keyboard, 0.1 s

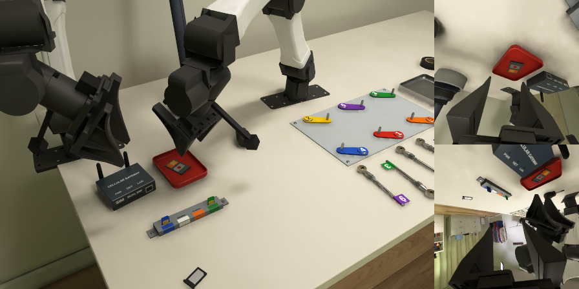R -162 398 507, 80 60 4, -4 0 100, 60. L -51 482 635, -42 85 30, -58 0 -82, 60. Camera 549, 0 60 80, 100 0 0

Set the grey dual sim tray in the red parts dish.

L> d3 r8 w3
